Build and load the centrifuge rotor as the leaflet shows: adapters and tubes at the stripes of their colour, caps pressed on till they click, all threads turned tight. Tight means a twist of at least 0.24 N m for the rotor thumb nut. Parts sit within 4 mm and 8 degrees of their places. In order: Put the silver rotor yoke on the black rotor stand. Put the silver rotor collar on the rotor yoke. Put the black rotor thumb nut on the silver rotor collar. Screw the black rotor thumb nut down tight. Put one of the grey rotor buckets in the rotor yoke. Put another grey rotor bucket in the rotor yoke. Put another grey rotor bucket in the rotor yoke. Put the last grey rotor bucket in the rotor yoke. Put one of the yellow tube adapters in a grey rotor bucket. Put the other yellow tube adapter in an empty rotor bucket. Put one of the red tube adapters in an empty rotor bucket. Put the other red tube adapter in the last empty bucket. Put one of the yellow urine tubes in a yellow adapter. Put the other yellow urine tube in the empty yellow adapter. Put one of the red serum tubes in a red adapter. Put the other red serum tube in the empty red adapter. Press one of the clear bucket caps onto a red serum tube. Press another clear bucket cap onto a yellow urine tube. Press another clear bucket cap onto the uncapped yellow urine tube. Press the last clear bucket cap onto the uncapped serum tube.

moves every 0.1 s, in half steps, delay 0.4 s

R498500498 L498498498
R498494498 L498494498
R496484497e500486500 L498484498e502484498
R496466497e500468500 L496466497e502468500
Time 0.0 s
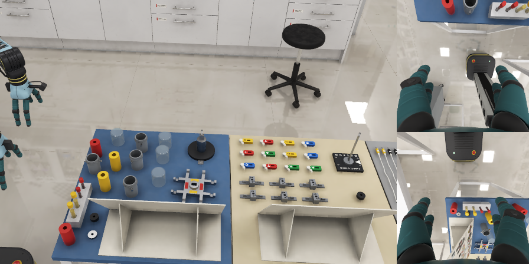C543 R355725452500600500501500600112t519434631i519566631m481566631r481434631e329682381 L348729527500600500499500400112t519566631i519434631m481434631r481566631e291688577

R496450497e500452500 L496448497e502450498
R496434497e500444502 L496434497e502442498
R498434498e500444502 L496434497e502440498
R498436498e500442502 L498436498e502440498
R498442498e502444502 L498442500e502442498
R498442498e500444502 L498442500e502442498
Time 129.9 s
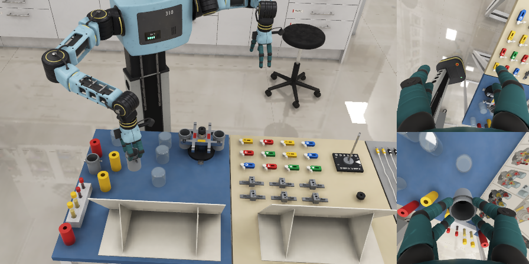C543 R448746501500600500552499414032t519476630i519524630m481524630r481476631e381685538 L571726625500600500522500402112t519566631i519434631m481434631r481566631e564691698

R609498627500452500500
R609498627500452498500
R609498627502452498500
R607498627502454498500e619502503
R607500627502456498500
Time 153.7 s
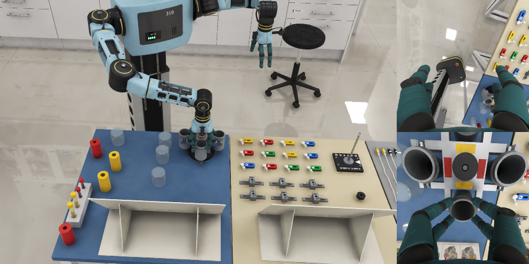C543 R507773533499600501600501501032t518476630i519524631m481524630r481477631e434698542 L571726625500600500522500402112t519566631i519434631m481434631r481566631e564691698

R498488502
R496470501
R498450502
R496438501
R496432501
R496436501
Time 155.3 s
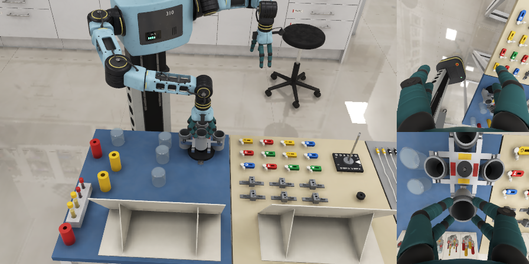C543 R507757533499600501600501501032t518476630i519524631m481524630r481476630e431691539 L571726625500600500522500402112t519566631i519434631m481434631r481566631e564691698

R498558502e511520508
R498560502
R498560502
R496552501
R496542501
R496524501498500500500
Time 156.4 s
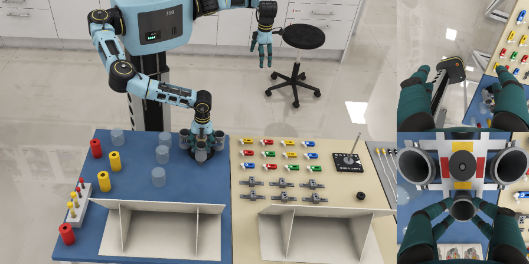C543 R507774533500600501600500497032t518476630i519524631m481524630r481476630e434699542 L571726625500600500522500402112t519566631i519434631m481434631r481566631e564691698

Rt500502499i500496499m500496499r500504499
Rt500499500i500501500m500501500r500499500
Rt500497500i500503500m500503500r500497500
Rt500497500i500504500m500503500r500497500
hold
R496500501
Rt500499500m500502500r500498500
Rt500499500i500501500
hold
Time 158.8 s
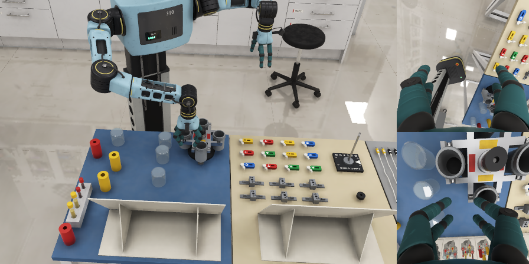C543 R488767530501600499599499490040t519472631i519528631m481528631r481472631e410693535 L571726625500600500522500402112t519566631i519434631m481434631r481566631e564691698

R338502485502522502500
R336502485502522502500
R338504485502520502500
R346512487502518502500
R362520489500516502500
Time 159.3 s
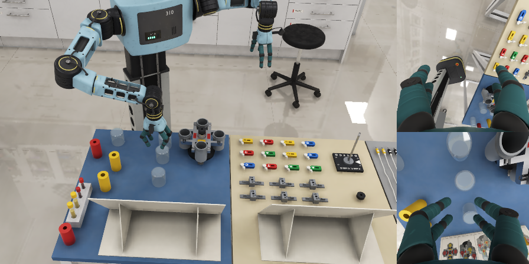C543 R456766527501600500597499476040t519472631i519528631m481528631r481472631e380690539 L571726625500600500522500402112t519566631i519434631m481434631r481566631e564691698

R392532491500512502500
R424540494500508502500
R458534497
R480520498
hold
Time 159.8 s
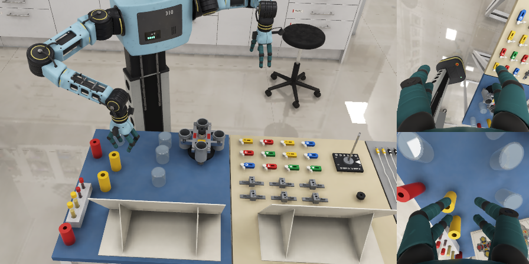C543 R424769524501600500593499463040t519472631i519528631m481528631r481472631e358687553 L571726625500600500522500402112t519566631i519434631m481434631r481566631e564691698

hold
hold
hold
hold
hold
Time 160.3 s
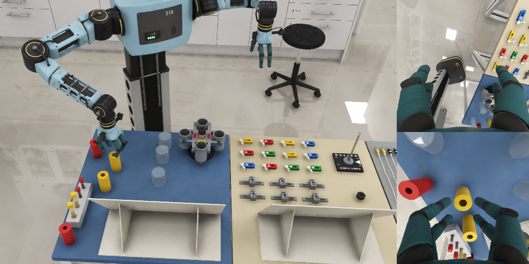C543 R419774523500600500592500461040t519472631i519528631m481528631r481472631e356687555 L571726625500600500522500402112t519566631i519434631m481434631r481566631e564691698

R502498500
hold
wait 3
R499520504500502498500
R499540504
R499552504
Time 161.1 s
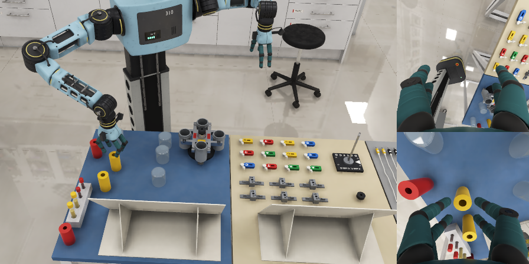C543 R419773523500600500592500461040t519472631i519528631m481528631r481472631e357687555 L571726625500600500522500402112t519566631i519434631m481434631r481566631e564691698

R497548504
R498532502e512506490
Re507500493
R500506502
hold
hold
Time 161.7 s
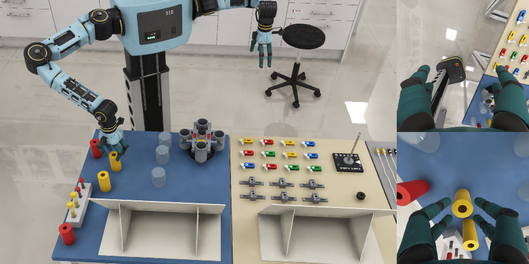C543 R419782524500600500592500460040t519472631i519528631m481528631r481472631e359690553 L571726624500600500522500402112t519566631i519434631m481434631r481566631e564691698

hold
Rt500505500i500496500m500495500r500505500
hold
Rt500505500r500505500
Rt500505500i500496500m500495500r500505500
Rt500505500i500496500m500495500r500505500
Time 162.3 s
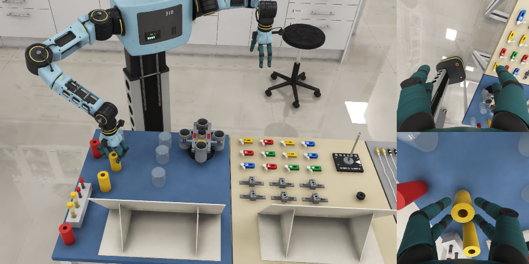C543 R419783524501600500592499460039t519473631i519528631m481527631r481473631e359689552 L571726625500600500522500402112t519566631i519434631m481434631r481566631e565691698

Rt500505500r500505500
Rt500505500i500496501m500496500r500505500
Rt500501500i500496501m500495500r500506500
Rt500499500i500496500m500501500r500501500
Rt500503499i500497499m500496499r500504499
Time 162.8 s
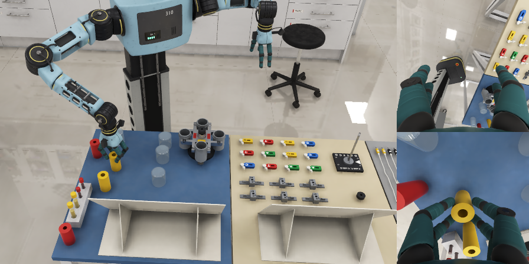C543 R419783524501600500592499460026t519480631i519522631m481521631r481479631e359689552 L571726625500600500522500402112t519566631i519434631m481434631r481566631e565691698

Rt500507498i500493497m500491497r500509497
Rt500510496i500488495m500486495r500514494
R498496502t500509497r500513495
R500490502
R502478502r500510496
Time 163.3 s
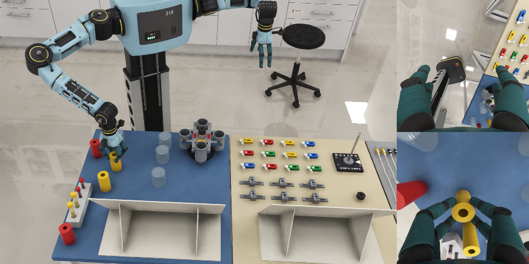C543 R419783524501600500592499460022t519482631i519520631m481519631r481482632e359689552 L571726625500600500522500402112t519566631i519434631m481434631r481566631e565691698

R504464501t499507498
R524446502500498500500
R556430506500494500500
R591426512500492500500
R623428514500490500500
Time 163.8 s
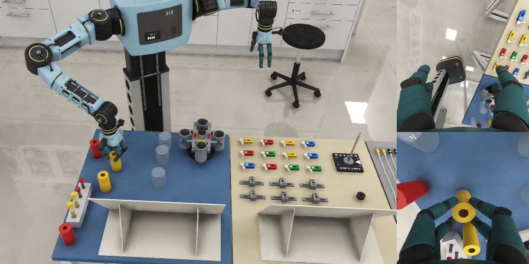C543 R420780524501600500592499460018t519485630i519518630m481518631r481485631e358689553 L571726625500600500522500402112t519566631i519434631m481434631r481566631e564691698

R641436517500488500500
R653442517500486500500e614502431
R655446520500486500500e627496436
R657448520500486500500
R655448520500486498500
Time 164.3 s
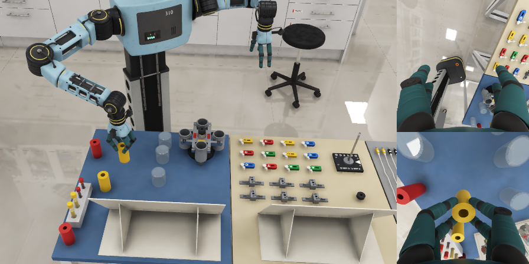C543 R437767525501600500594499465018t519484630i519518630m481518631r481485631e367688546 L571726625500600500522500402112t519566631i519434631m481434631r481566631e565691698

R655448520500484498500
R655448520500484498500
R655450520498486498500e650484492
R653456521498488498500
R647466518498488498500
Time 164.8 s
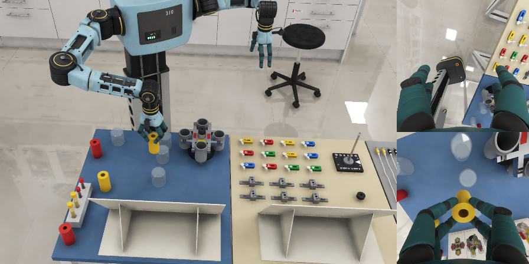C543 R466757528500600501596500473018t519484630i519518630m481518631r481485631e394688535 L571726625500600500522500402112t519566631i519434631m481434631r481566631e564691698

R625486516498490498500
R593512513
R557526508499496496500
R526522503
hold
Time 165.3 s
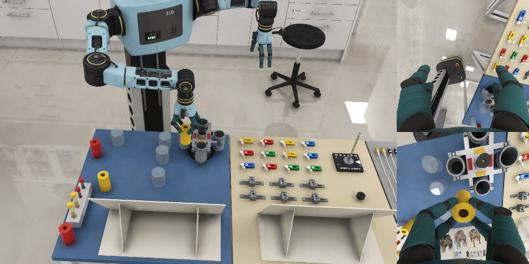C543 R497749532499600501598501483018t519484630i519518630m481518631r481485631e423686536 L571726625500600500522500402112t519566631i519434631m481434631r481566631e564691698

hold
hold
hold
hold
hold
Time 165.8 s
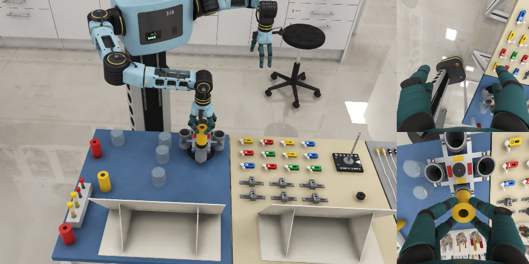C543 R507752533501600501599499485018t519484630i519518630m481518631r481485631e430688539 L571726625500600500522500402112t519566631i519434631m481434631r481566631e564691698

hold
hold
R496498501
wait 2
R496514499500500502500
R494530499
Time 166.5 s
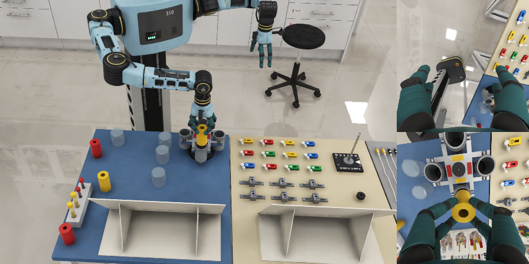C543 R507752533501600500599499485018t519484630i519518630m481518631r481485631e430688539 L571726625500600500522500402112t519566631i519434631m481434631r481566631e564691698

R494546501
R496552501
R496556501
R496556501
R496556501
R498552502e508522510
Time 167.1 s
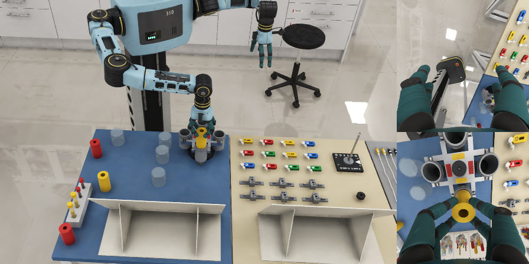C543 R507758533500600500599500485018t519484630i519518630m481518631r481485631e431691539 L571726625500600500522500402112t519566631i519434631m481434631r481566631e564691698

R498544500e513516508
R498536502
hold
R496510501
hold
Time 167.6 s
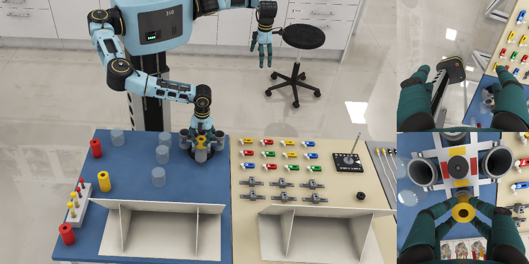C543 R507769533500600500599500485018t519484630i519518630m481517631r481485631e432696541 L571726625500600500522500402112t519566631i519434631m481434631r481566631e564691698

hold
Rt500503499i500495498m500494498r500505498
Rt500499500i500499500m500499500r500499500
Rt500498500i500502500m500502500r500498500
Rt500496500i500504500m500504500r500496500
Rt500493500i500507500m500507500r500492500
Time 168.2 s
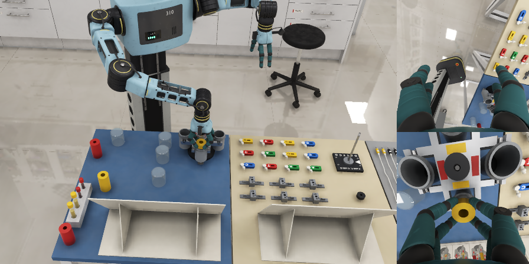C543 R507772533500600500599500485018t519484630i519519630m481518630r481485630e433697541 L571726625500600500522500402112t519566631i519434631m481434631r481566631e564691698

Rt499491500i500508500m500508500r500491500
Rt499494501i500508501m500508501
Rt500498501i500502501m500503501r500498501
Ri500498501m500499501
Rt500501500i500497500m500498500
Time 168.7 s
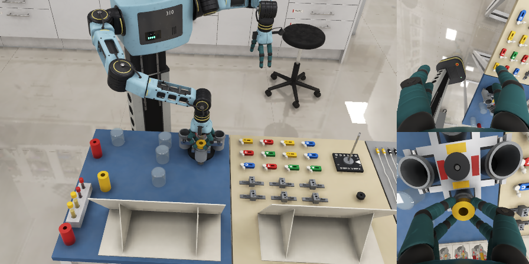C543 R507772533500600500599500485031t519477630i519524630m481523630r481478631e433697541 L571726625500600500522500402112t519566631i519434631m481434631r481566631e564691698

hold
hold
R496476499t500496500i500503500m500503500r500496500
R490456498500502500500
R460446487500506500500t500497500
R422454472500512500500
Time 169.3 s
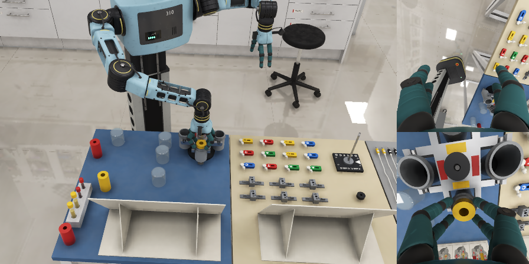C543 R507772533500600500599500485033t519476631i519525631m481525631r481476632e433697541 L571726625500600500522500402112t519566631i519434631m481434631r481566631e564691698

R384468457500520500500e393474464
R361482447500526500500
R349492444502530500500
R346496444502534500500
R346498444502536502500
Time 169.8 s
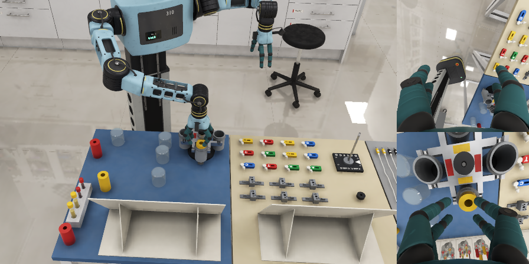C543 R500765530500600500598500481040t519472631i519528631m481528631r481472632e422693537 L571726625500600500522500402112t519566631i519434631m481434631r481566631e564691698

R346500444502538502500
R346500442502538502500e378486523
R344502441500538502500e385486530
R344500441500538502500e392480535
R346500444500538502500
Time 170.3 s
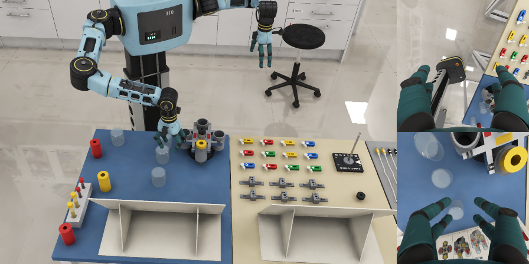C543 R471763519501600500592499461040t519472631i519528631m481528631r481472632e395690535 L571726625500600500522500402112t519566631i519434631m481434631r481566631e564691698

R347502444500536500500
R349508446500534500500
R359522448500530502500
R374536453500526502500
R406550467500520502500
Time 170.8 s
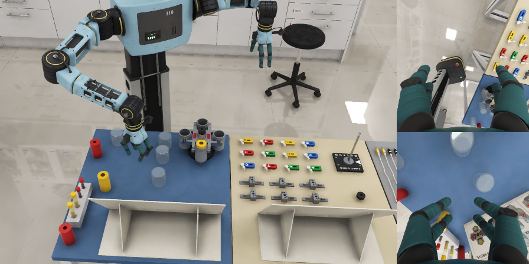C543 R440763507501600500578499438040t519472631i519528631m481528631r481472632e373687542 L571726625500600500522500402112t519566631i519434631m481434631r481566631e564691698

R439556479500514502500
R469542490500508502500
R486524498
hold
hold
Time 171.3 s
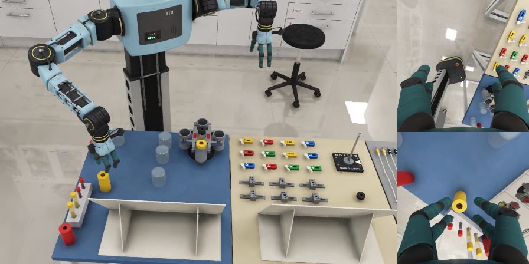C543 R414770497501600500565500424040t519472631i519528631m481528631r481472632e364688548 L571726624500600500522500402112t519566631i519434631m481434631r481566631e564691698

hold
hold
hold
hold
R504498503
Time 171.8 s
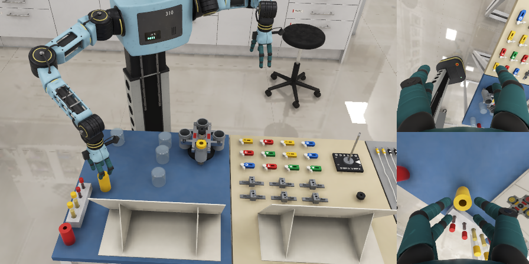C543 R413774496500600500563500423040t519472631i519528631m481528631r481472632e364689548 L571726625500600500522500402112t519566631i519434631m481434631r481566631e564691698

hold
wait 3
R498520502
R497538504
R497550504500502500500
R498548502e513510494
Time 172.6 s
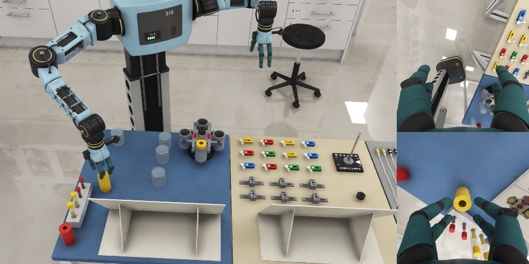C543 R413773497500600500564500423040t519472631i519528631m481528631r481472632e364689548 L571726625500600500522500402112t519566631i519434631m481434631r481566631e564691698

R498532502e511506494
R500518502e507502497
Re505500497
hold
hold
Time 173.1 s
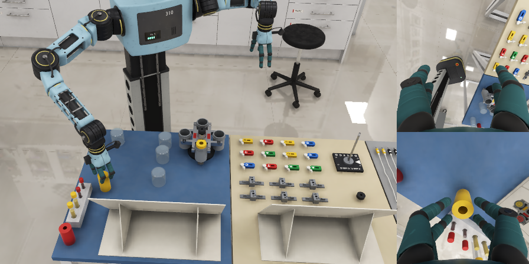C543 R413782497500600500563500422040t519472631i519528631m481528631r481472632e367692547 L571726624500600500522500402112t519566631i519434631m481434631r481566631e564691698

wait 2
Rt500505500i500495500m500495500r500506500
hold
Rt500505500i500495500m500495500r500506500
Rt500505500i500495500m500495500r500506500
Rt500505500i500495500m500495500r500506500
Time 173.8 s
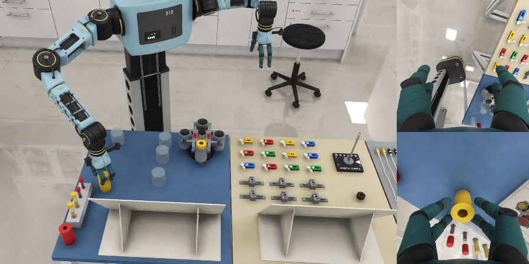C543 R413783497500600500563500422038t519473631i519527631m481527631r481472632e367691546 L571726625500600500522500402112t519566631i519434631m481434631r481566631e564691698

Rt500505500i500495500m500495500r500506500
Rt500505500i500495500m500495500r500506500
Rt500501500i500499500m500499500r500502499
Rt500504498i500494498m500494498r500507497
Rt500506497i500489496m500489496r500512495
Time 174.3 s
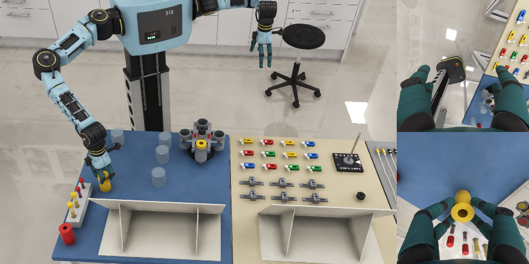C543 R413783497500600500563500422023t519481631i519520631m481520631r481481632e367691546 L571726625500600500522500402112t519566631i519434631m481434631r481566631e564691698

Rt500508497i500486495m500486495r500514495
hold
R498496502
R498490502m500489496
R500478502
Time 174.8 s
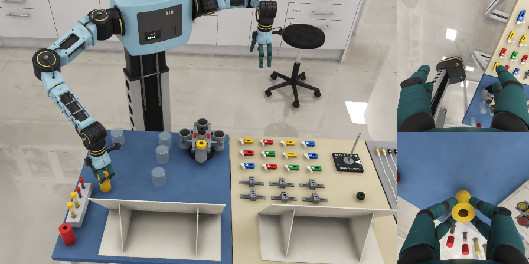C543 R413783497500600500563500422018t519484630i519518631m481517631r481484631e367691546 L571726624500600500522500402112t519566631i519434631m481434631r481566631e564691698

R500462502500496500500
R507438507498492500500
R518410513500484500500
R539394531500478500500
R564390550500470500500
